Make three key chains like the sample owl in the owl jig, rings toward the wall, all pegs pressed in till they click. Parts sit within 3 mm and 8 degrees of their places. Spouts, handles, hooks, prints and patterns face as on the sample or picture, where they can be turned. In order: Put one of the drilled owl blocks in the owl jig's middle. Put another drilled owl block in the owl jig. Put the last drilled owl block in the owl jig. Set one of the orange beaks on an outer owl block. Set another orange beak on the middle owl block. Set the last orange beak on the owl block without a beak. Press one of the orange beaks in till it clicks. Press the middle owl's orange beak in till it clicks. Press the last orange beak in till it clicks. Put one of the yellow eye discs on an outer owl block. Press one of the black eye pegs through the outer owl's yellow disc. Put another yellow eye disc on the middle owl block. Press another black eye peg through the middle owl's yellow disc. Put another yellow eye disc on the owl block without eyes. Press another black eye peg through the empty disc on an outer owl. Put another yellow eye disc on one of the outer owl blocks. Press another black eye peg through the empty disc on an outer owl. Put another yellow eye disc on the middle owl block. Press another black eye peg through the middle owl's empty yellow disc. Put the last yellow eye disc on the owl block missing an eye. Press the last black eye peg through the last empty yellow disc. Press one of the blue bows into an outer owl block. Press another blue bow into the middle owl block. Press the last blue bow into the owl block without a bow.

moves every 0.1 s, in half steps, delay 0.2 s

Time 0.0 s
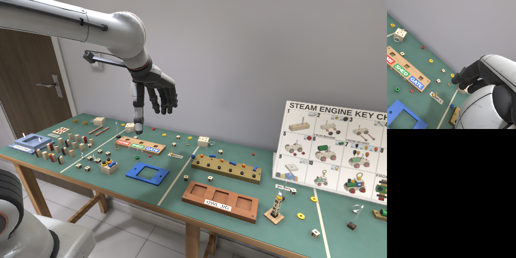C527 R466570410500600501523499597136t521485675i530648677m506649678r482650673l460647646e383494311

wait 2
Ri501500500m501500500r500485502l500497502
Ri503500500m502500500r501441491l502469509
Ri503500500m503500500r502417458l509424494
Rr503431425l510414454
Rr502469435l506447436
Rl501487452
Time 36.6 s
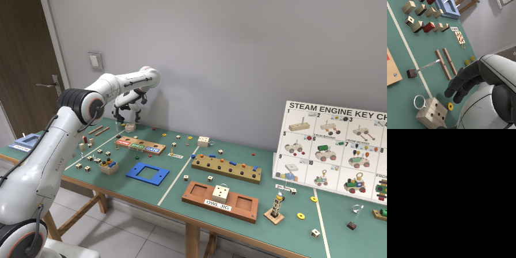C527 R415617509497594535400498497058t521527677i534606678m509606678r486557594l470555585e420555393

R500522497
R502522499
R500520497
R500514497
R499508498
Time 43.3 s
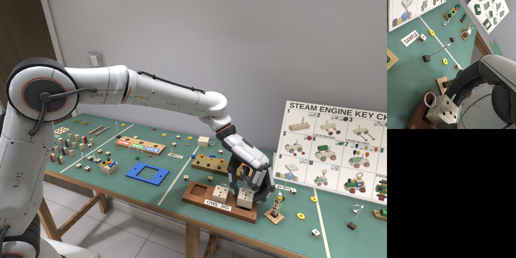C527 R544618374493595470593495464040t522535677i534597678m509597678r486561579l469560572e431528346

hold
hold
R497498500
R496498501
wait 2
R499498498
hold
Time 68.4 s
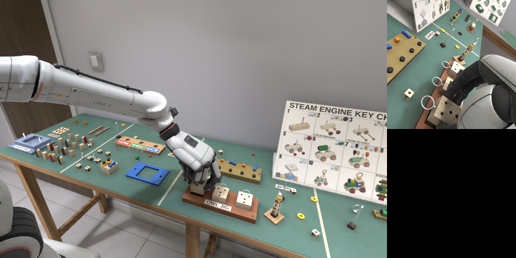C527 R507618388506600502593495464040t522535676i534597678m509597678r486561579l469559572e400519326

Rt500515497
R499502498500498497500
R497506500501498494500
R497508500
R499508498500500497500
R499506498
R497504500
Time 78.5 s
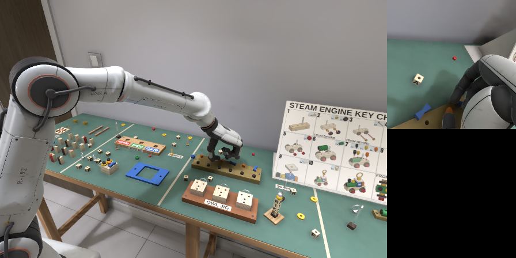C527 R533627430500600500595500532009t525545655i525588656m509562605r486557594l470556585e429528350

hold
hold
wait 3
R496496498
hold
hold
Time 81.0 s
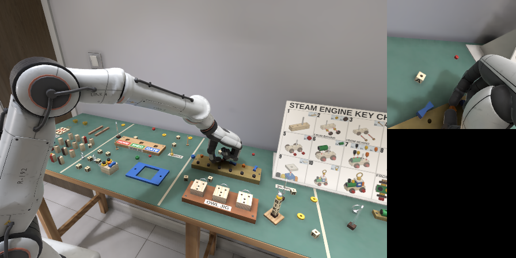C527 R533628430500600501595500532000t525551654i526580656m509561597r486557587l470557578e429528350

hold
R499492498m500501496r499501496l500501497
R499486498
R499482498
R497482500m500502498r500502499l500501499
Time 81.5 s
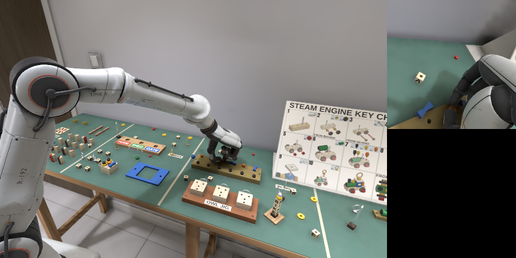C527 R533627430500600501595499532000t525551654i526580656m509562591r486558581l469559573e429528350

R497474500500504500500
R496464495500510500500
R488456479500516500500r499502499
R476456460500524500500
R462464436500530500500
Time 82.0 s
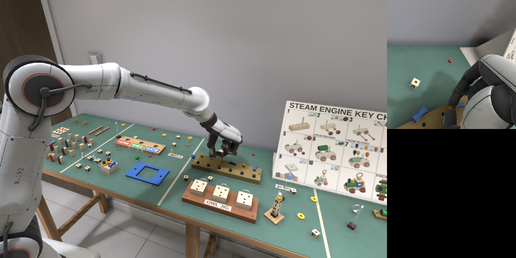C527 R532620428500600501597500526000t525551654i526580656m509564589r486560580l469560573e426527348

R449480416498536501500
R442492406498538501500
R441498404498538501500
R442500406497538502500
R446502411497536502500
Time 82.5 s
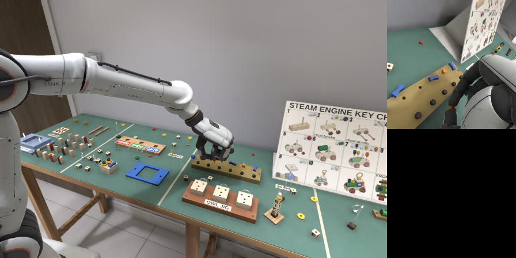C527 R520615410501600502600499497000t525551654i526580656m509564589r485561579l469560572e415522339

R452504419496532501500
R458508432496528501500
R472516454497520502500
R483520473497512502500
R493514487497506502500
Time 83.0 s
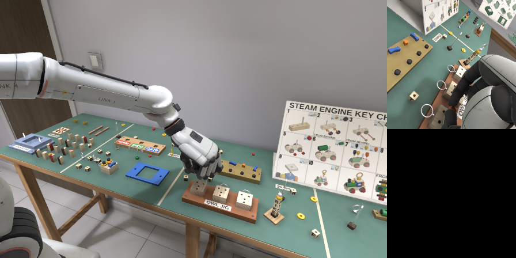C527 R508616389501600502595499468000t525551654i526580656m509564589r485561579l469560572e402519327

hold
hold
hold
hold
R500502500
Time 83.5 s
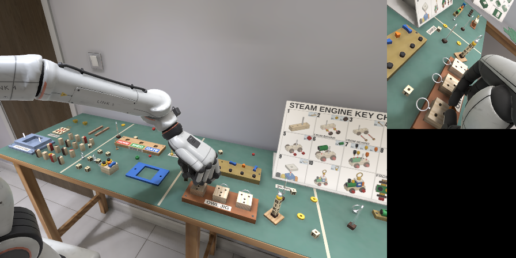C527 R507618387500600501594500465000t525551654i526580656m509564589r485561579l469560572e402519327

hold
hold
hold
R497502500499504498500
R498504501498506497500
R498506501
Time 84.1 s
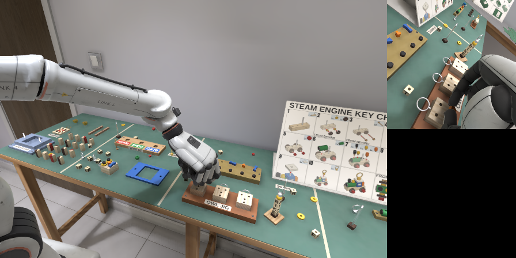C527 R507619387500600501594500465000t525551654i526580656m509564589r485561579l469560572e402519327

R499506498
R499506498
R500504500
R500504500
hold
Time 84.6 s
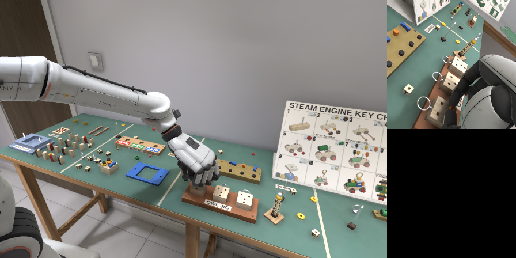C527 R506620387502600500593498462000t525551654i526580656m509564589r485561579l469560572e403519328

hold
hold
R500502500
R500506500
R499508498
R499506498
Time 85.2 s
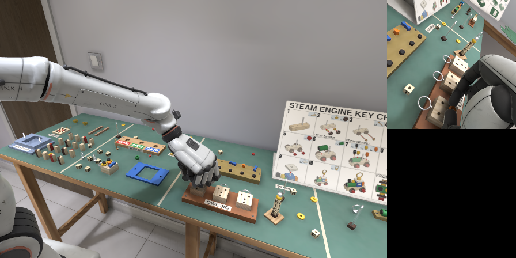C527 R507621387501600500593498462000t525551654i526580656m509564589r485561579l469560572e403519328

R499504498
R499506498
R499506498
R497506500
R497506500
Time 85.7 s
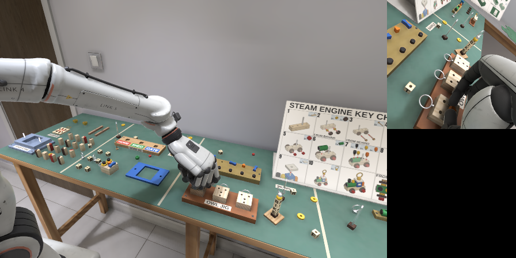C527 R506623387502600500593498462000t525551654i526580656m509564589r485561579l469560572e403519329

hold
R500502500
R500498500
hold
hold
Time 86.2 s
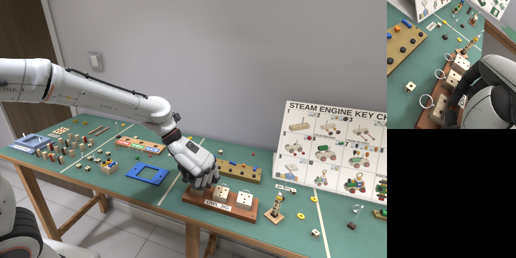C527 R507623387502600500593498462000t525551653i526580656m509564589r485561579l469560572e403519329

hold
Rt501503499i500497498
R499498498t500499500i500499500
Ri500501500
Rt500499500i500502500
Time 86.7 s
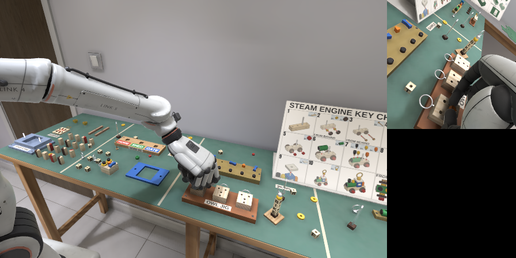C527 R506623387501600500593498462000t525551654i526581656m509564589r485561579l469560572e403519329

Rt500498500i500502500
R500496500t500497500i500503500
R500486500t500494500i499506500m500498506r500498505l501497503
R500474500500498500500t500497501m500497510l500498504
R500470503500486500500m500498512r501496506l501497508
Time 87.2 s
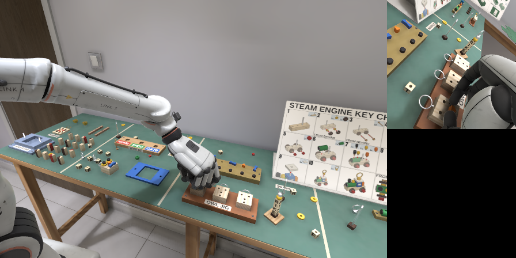C527 R506622387501600499593498462005t525548654i526584657m509564589r485561580l469560572e403519329

R501474509500474500500m500500509r500499507l501499505
R504482522500460500500m500501506r500499506
R504490536500450500500r500500506l501500502
R506494545503442500500m500500502r500500503l501500502
R505498548503438500500r500500503l500500502
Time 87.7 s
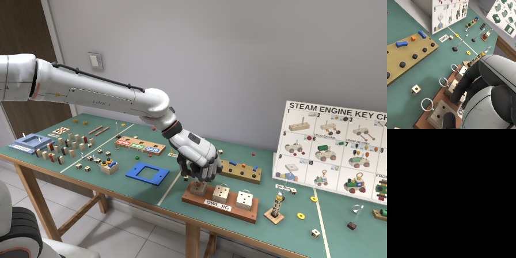C527 R507616390501600499599498485009t525545655i525589657m509562604r486557590l469556580e400519325

R507498547503442500500l500500502
R507498544503446500500l500500502
R506498540503448500500
R505498538503452500500l501499501
R504498536503456500500
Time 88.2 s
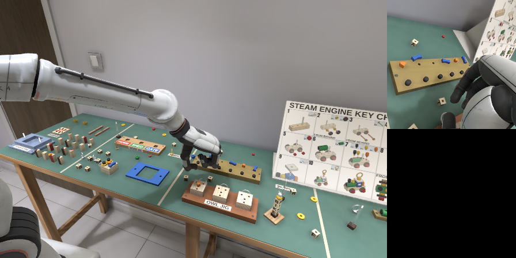C527 R509616404501600500591499542009t525545655i525589657m509561605r486557594l469556584e402519326

R506498535503456500500
R506498535503454500500
R505500538503454500500
R505500541504450502500
R504500544504448502500
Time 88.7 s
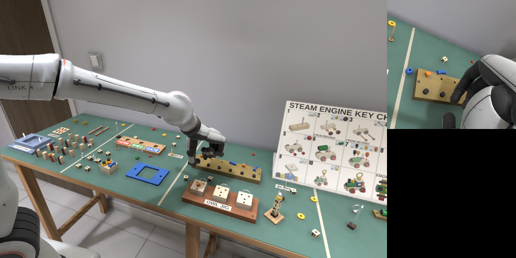C527 R511615413502600500565499576009t525545655i525589657m509561605r486557594l470555584e409520331

R506500545503444500500
R506502550501438502500
R506502553502436503500
R506504553502438503500
R505506551501438502500
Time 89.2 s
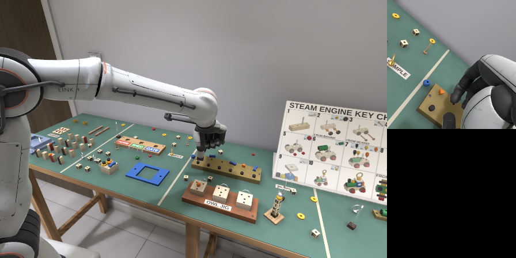C527 R513616426501600500516500599009t525545655i525589657m509561605r486557594l470555584e426525341

R503508549501438502500
R503514542501442504500
R503522532500448503500
R501524522501460502500
R498520511501474502500
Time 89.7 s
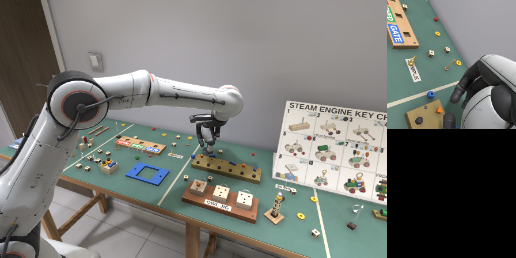C527 R515618438501600500466500594009t525545655i525589657m509561605r486557594l470555584e442535352

R498512504501486502500
hold
hold
hold
hold
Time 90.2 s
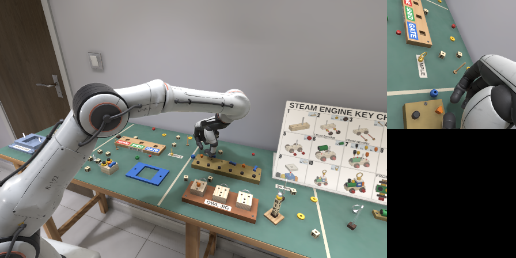C527 R515623440501600501450499587009t525545655i525589657m509561605r486557594l470555584e449543358

hold
R496496498
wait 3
R494504495
R489510491
R487514492500502500500
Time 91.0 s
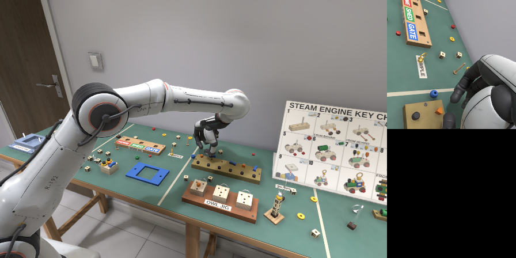C527 R514622440500600501450499587009t525545655i525589657m509561605r486557594l470555584e449542357

R491516494
R492516496
R495514496
R496510498
R499506498
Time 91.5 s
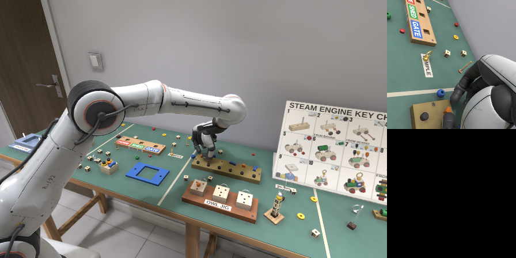C527 R512627439500600501451499587009t525545655i525589657m509561605r486557594l470555584e448541357

hold
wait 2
Rt499505500i500495500
hold
Rt500504500i501495500
Rt501503500i501495500
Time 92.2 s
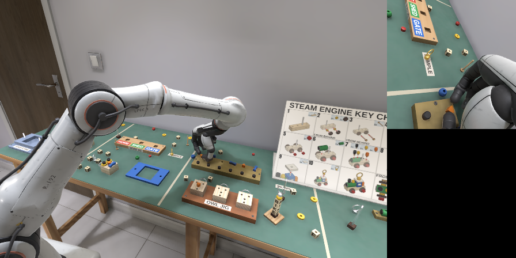C527 R512628439500600501451499587005t524548655i525587657m509561605r486557594l470555584e448541357

Rt500502500i500495500
Rt500503500i500495500
Rt500500498i500498498r500500499
Rt501503497i501496497m500500496r500500496l500501497
Rt501506496i501494496l501501496
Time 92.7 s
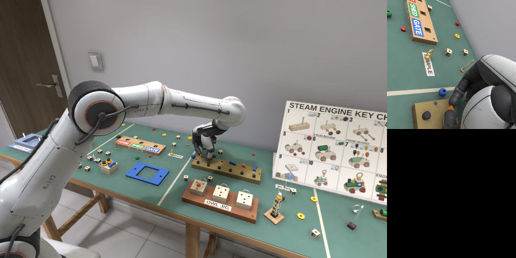C527 R512628439500600501451499587000t524551655i526581658m509561605r486557594l470555584e448541357

Rm500500495r500500496
Rt501507498i501494498m500500495r500500496l501501496
Rr500500496
Rm500500496r500501496l501501497
Ri501493497m500500496r500501496l500501497
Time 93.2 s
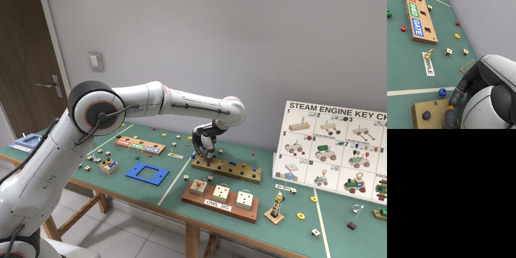C527 R512628439500600501451499587000t524551653i526580656m509562599r486557589l470556580e448541357

hold
R497494500m500500496r500501496l500501497
R497490500
R499484498m500501497r499501497l500501497
R498482497
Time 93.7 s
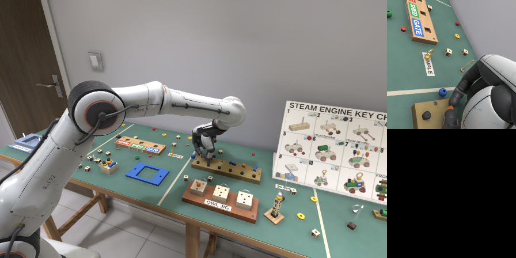C527 R512628439500600501451499587000t524551654i526580656m509562593r486558583l470558575e448541357

R498478497m500502498r499502498
R497472500
R500462490
R503452473
R511456447
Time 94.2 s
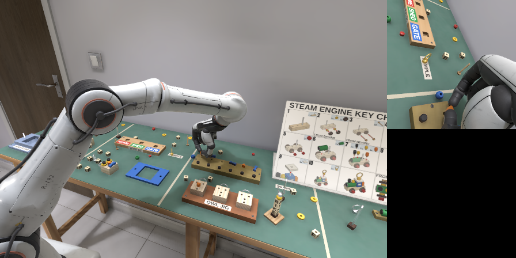C527 R512622439500600501451499587000t524551654i526580656m509564589r486560580l469559572e447540356

R517472421
R520486402
R523494395
R522498393
R522500393497498502500
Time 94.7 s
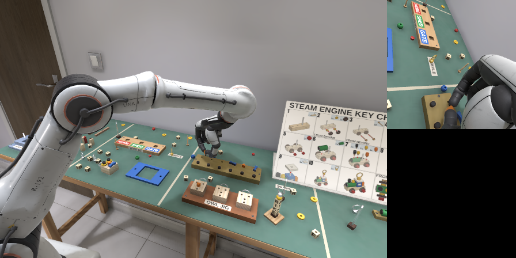C527 R516615420501600502451499587000t524551654i526580656m509564589r486560580l469559572e444535346

R523500395
R522500398
R520502404
R516506417
R511512440
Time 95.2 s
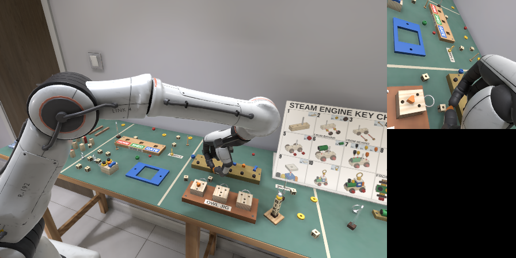C527 R523614392501600502451499587000t524551654i526580656m509564589r486560580l469559572e445533337

R508518463
R503518480
hold
hold
hold
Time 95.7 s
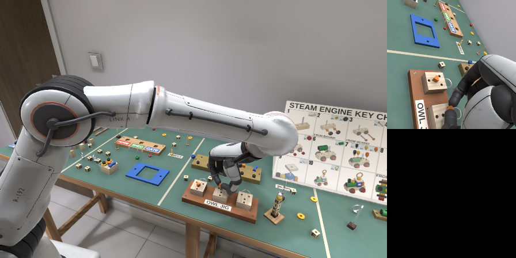C527 R525618380500600501451499587000t524551654i526580656m509564589r486560580l469559572e447533334

hold
R499502498498498497500
R499506498495496496500
R498506501495496496500
R498504501
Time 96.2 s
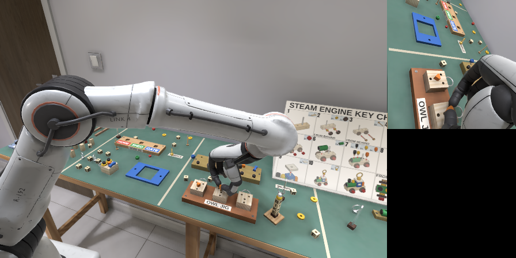C527 R526619380501600499450501586000t524551654i526580656m509564589r486560580l469559572e446533334

R497502500
R499504498
hold
R497502500
R497502500
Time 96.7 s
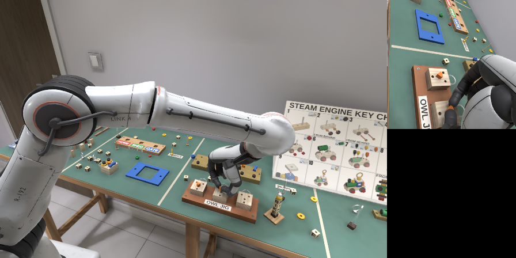C527 R526620380502600498449503586000t524551654i526580656m509564589r486560580l469559572e447533335

hold
hold
R497496500
R497492500
R498492501
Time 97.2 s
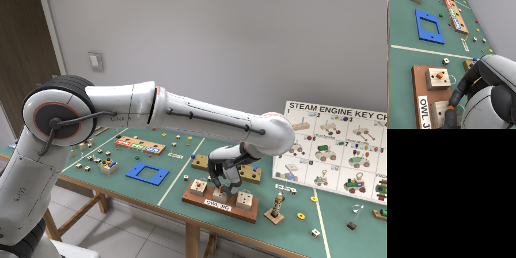C527 R526620380502600498449503586000t524551654i526580656m509564589r486560580l469559572e446533335

hold
R498500501
R498502501
R498502501
R497502500
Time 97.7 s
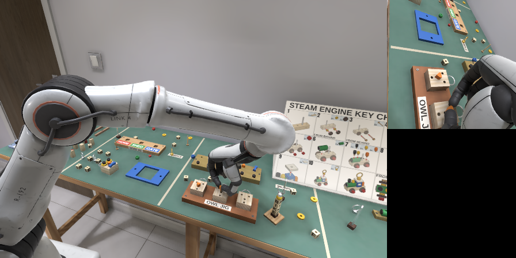C527 R526620381502600498449503586000t524551654i526580656m509564589r486560580l469559572e446533335

R497504500
hold
R499500498
hold
hold
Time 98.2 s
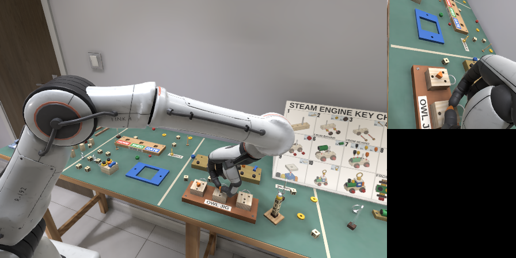C527 R526621381502600498449503586000t524551654i526580656m509564589r486560580l469559572e447534335

hold
R497502500
R497504500
R497506500
R499504498
R499506498
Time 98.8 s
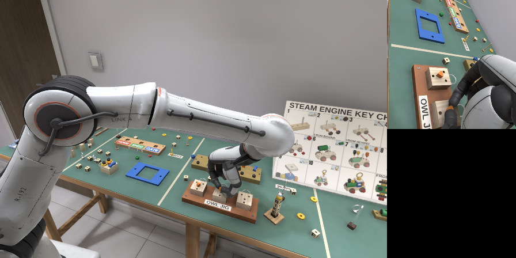C527 R526621380502600498449503586000t524551654i526580656m509564589r486560580l469559572e447534335

R497506500
R497506500
R497504500
hold
hold
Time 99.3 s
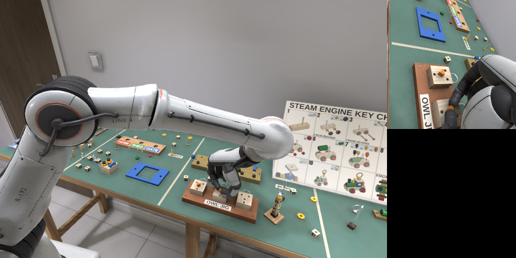C527 R526623380502600498449503586000t524551654i526580656m509564589r486560580l469559572e447534335

R497500500
R497498500
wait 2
R497498500t500503499i501497498
Rt500500499i500499500
Rt500499500i500501500
R499496498t500499500i499502500
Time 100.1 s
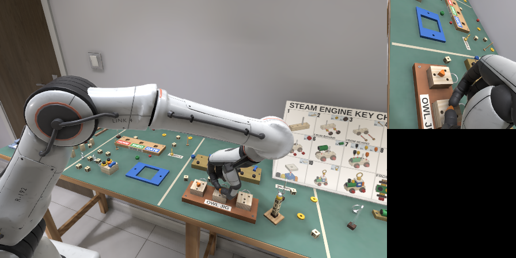C527 R526623380502600498449503586000t524551654i526580656m509564589r486560580l469559572e447534335

Rt501498500i500502500
R498496501t501497500i500503500
R498486501t500494500i499506500m500498506r500500504l501498505
R498474501500502500500t499497500m500499508r500498505l500498505
R505468506500510500500m500499508r500498511l501498508
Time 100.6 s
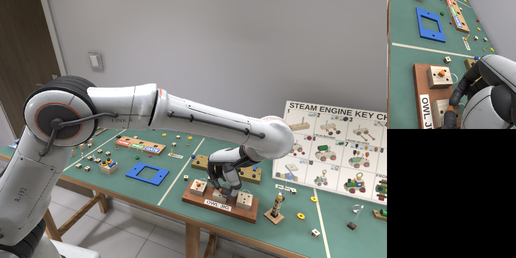C527 R526622380502600498449503586005t525547654i526584657m509564589r486560580l469559572e447534335

R512470516499520498500m499500509r500498508l501499506
R526480536497532500500m499499508r500499506l500500504
R540492555496542498500m500500503r500500503l500500502
R552498569496552498500m500500503r500500503l500500502
R557498575496556495500r500500502
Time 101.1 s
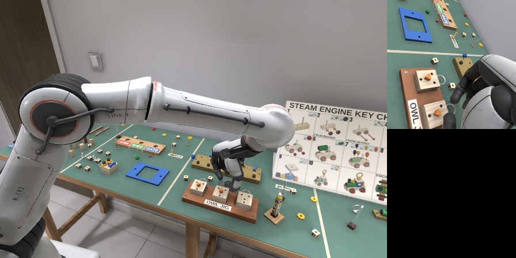C527 R530616386501600495466505594009t524545654i525589657m509561603r486557591l469556582e446534337

R562498579496560495500l501499502
R562498579496560495500
R562500579496558495500
R558504577496556495500
R550514565498550497500
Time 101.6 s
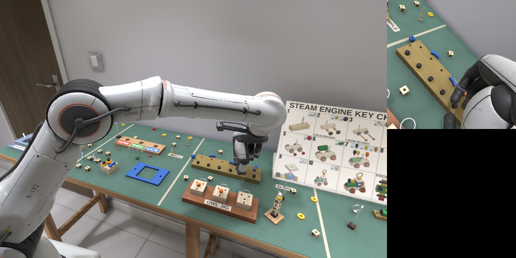C527 R546616405497599490518511598009t524545654i525589657m509561605r486557594l470555584e451539345

R541520550498542497500
R527524530499532496500
R512522516499520496500
R502514506
R500504503500502497500
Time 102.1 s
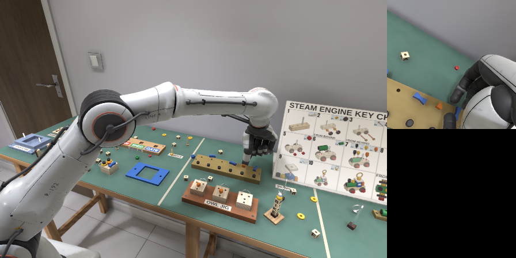C527 R557621419491599489553514583009t524545654i525589657m509561605r486557594l470555584e455544352

R499498498
hold
hold
hold
R492504503
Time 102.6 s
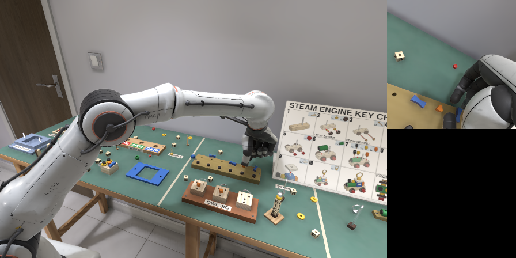C527 R557622419492599489555514582009t524545654i525589657m509561605r486557594l470555584e455544352

R486510508500502500500
R486516508
R489516505
R492518503
R494514502
